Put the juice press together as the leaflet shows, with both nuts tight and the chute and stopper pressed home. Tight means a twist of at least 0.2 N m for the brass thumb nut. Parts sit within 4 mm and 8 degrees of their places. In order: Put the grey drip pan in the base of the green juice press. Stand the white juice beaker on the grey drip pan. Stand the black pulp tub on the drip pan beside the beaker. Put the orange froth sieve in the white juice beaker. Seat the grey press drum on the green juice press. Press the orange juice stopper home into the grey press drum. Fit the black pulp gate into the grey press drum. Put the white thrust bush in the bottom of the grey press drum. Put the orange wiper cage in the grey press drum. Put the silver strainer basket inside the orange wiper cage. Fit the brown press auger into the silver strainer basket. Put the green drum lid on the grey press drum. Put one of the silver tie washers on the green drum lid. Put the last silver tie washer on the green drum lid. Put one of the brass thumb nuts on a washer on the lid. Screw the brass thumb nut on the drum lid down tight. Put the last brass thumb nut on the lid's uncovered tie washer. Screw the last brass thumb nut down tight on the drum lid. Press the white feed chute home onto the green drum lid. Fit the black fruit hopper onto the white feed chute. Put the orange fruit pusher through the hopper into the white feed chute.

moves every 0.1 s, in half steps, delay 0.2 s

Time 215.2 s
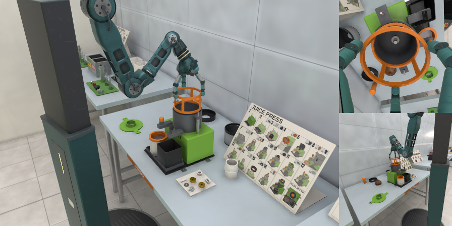C528 R514634556500600500405500531124t500428654i560535653m440535653e453617535

R500510500i488495501m512496501
R500506500i488495501m512496501
Ri488495501m512496501
R500500500i488495501m512496501
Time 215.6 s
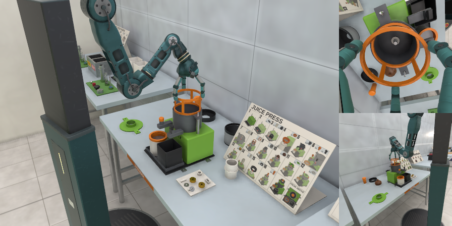C528 R514636556500600500405500531124t500428654i560535653m440535653e452617534

Ri488495501m512496501
Ri488495501m512496501
Ri488495501m512496501
Ri488495501m512496501
R500504500i488495501m512496501
R500512500i488495501m512496501
R500522500i488495501m513496501
R498532500i488495501m513496501
